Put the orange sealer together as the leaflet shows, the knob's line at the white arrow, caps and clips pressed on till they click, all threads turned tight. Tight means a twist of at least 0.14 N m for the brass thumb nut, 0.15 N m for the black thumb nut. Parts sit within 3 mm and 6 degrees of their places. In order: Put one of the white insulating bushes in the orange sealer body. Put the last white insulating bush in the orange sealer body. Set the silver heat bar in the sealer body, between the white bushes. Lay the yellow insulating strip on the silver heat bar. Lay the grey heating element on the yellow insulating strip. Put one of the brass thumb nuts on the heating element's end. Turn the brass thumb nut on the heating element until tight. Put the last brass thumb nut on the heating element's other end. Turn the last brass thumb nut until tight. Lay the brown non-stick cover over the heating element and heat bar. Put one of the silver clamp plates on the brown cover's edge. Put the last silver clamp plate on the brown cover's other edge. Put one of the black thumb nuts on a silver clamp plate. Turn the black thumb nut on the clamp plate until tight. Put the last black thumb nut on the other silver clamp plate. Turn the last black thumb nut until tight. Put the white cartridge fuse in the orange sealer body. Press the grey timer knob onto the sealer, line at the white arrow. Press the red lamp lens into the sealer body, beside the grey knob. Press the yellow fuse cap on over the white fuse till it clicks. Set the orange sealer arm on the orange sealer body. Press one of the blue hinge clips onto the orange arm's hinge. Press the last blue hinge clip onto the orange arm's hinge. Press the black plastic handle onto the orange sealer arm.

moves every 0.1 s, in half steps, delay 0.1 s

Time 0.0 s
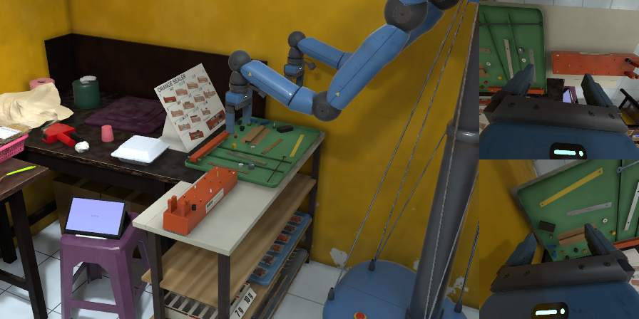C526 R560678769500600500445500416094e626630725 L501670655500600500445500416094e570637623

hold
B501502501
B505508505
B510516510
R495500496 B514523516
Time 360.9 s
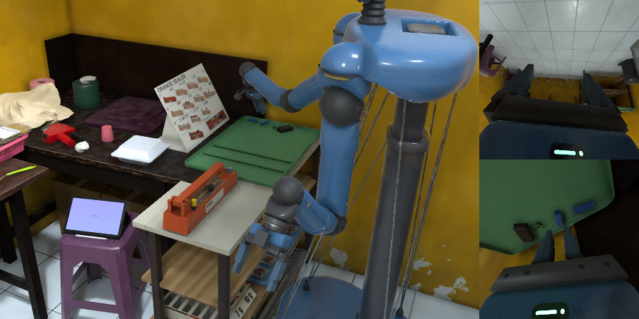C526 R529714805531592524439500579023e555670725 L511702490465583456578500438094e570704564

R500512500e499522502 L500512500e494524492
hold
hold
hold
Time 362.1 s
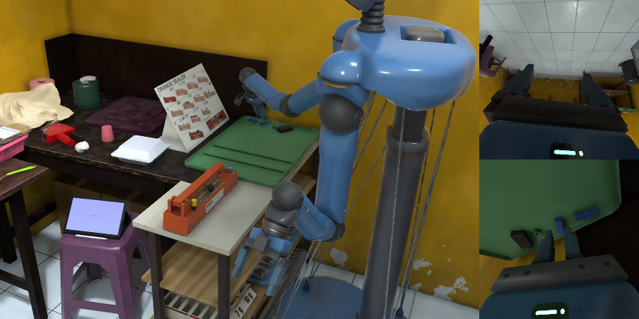C526 R530719806531592524438500579023e555675726 L511705491465583456578500438094e569709563

R500502500500500500500
hold
hold
hold
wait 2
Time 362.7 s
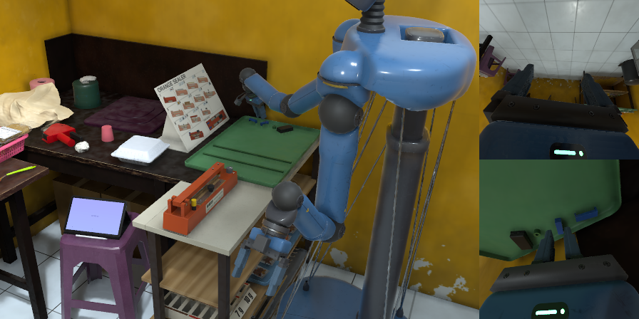C526 R529720806531592524438500579023e556675725 L511705491465583456578500438094e569709563

R505508504
R508516507
R508522507
R508522507
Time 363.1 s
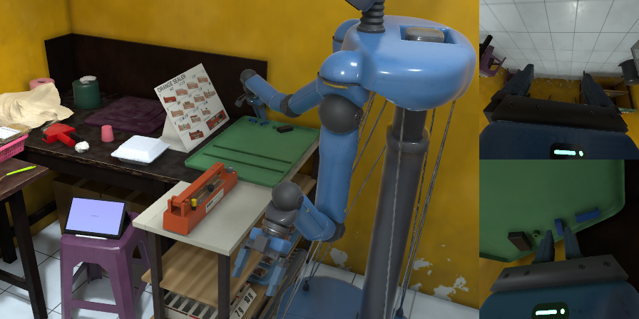C526 R531722807531592524438500579023e556675726 L511705491465583456578500438094e569709563

R509522505
R507520504
R507518504
R507516504
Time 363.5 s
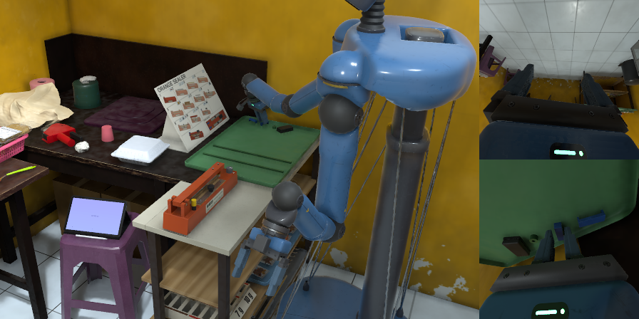C526 R532727808531592524438500579023e557675726 L511705491465583456578500438094e569709563

R503510503
hold
R500500500
R501500498500500500477
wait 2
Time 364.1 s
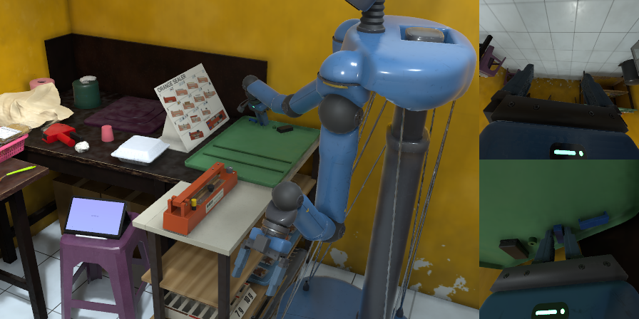C526 R533729808531592524438500579023e557675726 L511705491465583456578500438094e569709563

hold
hold
hold
hold
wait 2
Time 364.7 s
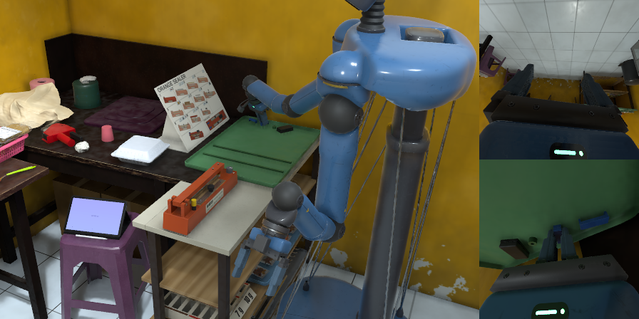C526 R533729808531592524438500579013e557675726 L511705491465583456578500438094e569709563

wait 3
R502498486
R504498474
R503500470
R504500474500502500510
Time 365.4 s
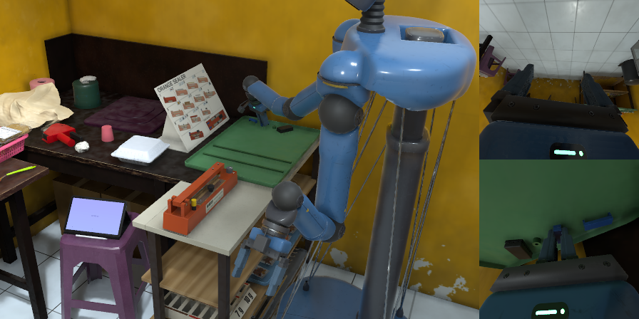C526 R533729805530592524438500578013e558679724 L511705491465583456578500438094e569709563

R503500484
R501500496498500499500
hold
hold
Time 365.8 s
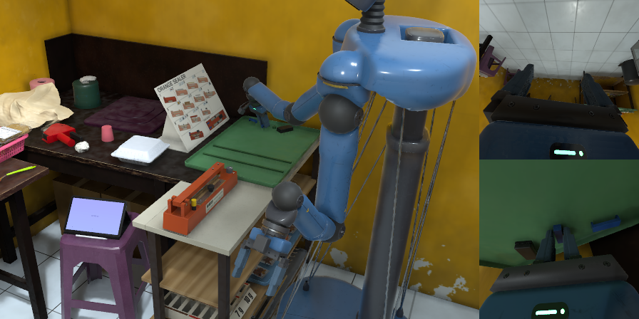C526 R534729802531592524438500579023e559682721 L511705491465583456578500438094e569709563

hold
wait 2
R500496500
R497488497
R494478494
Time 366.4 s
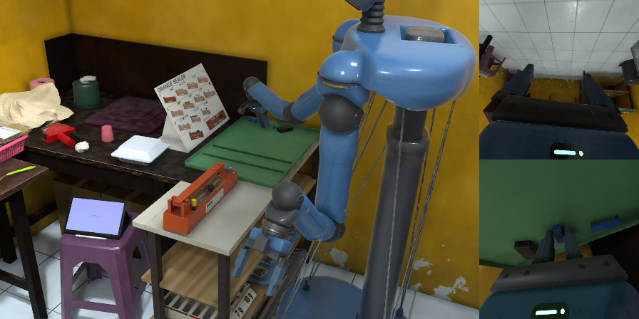C526 R534729802531592523438501579023e559681721 L511705491465583456578500438094e569709563

R494478494
R495484496498498499500
R497488497492482499500
R499490497484464499532
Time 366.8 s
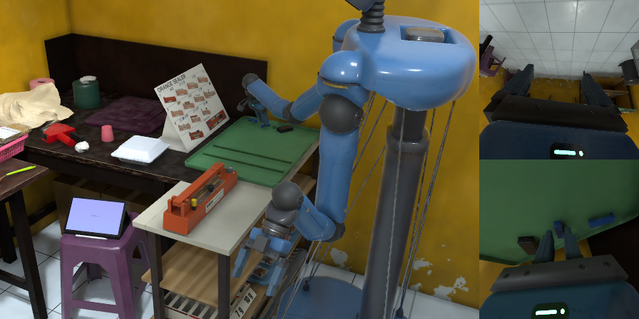C526 R532724801531592523438501578023e558681721 L511705490465583456578500438094e569709563

R501490498477448499500
R501486498472436502500
R501486496472432502500
R501486498474430502500
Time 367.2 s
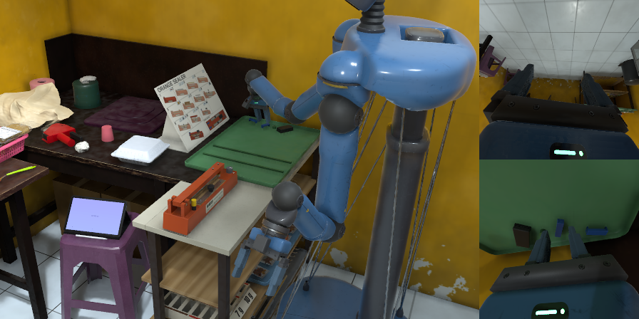C526 R532722800523596518413511549044e560680723 L511705491465583456578500438094e569709563

R501486498475428505500
R501486496477428505500
R501486496481430507500
R501486498482432509500
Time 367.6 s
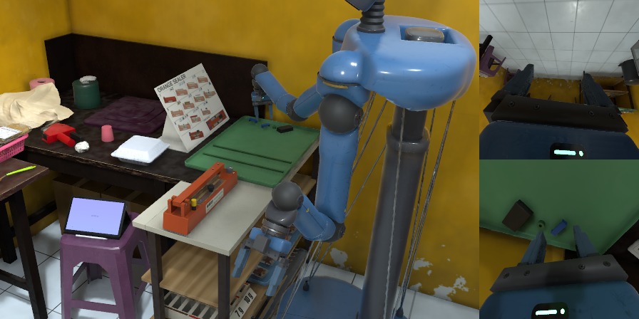C526 R532719800512599509401513494055e563679726 L511705491465583456578500438094e569709563

R501488498484438510500
R501490498489446509500
R501492498494462506500
R501494498496476505500
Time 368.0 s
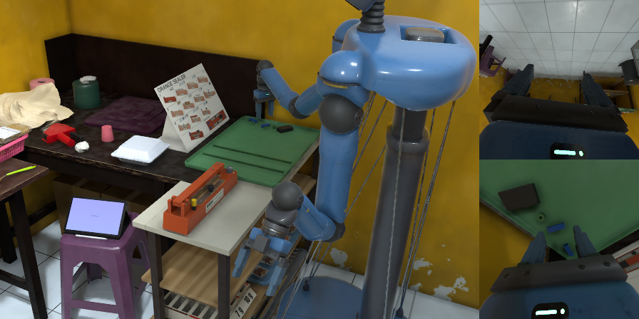C526 R532716799502600502415503448055e565677728 L511705491465583456578500438094e569709563

R501500498497488501500
R500506500500496500500
R500508500
R500506500
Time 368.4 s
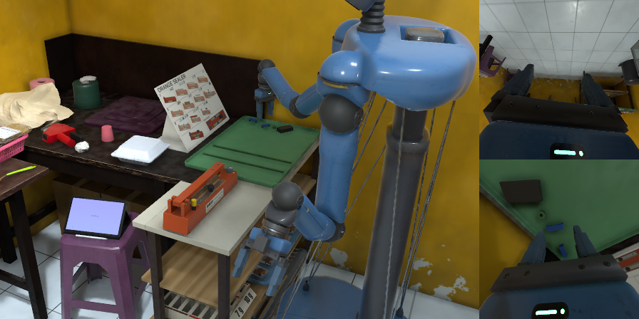C526 R532716799500600500421500438055e565677729 L511705491465583456578500438094e569709563

R500504500
hold
R500502500
hold
